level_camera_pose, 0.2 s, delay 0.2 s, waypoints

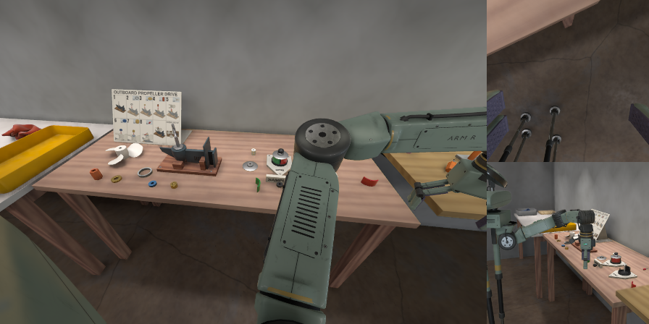R 505 380 270, 0 100 0, 86 0 -51, 120. Base. Camera 561, 0 61 79, 100 0 0
R626595318500600500586500449120 B500500500

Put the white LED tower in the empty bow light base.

R626595317 B612533502
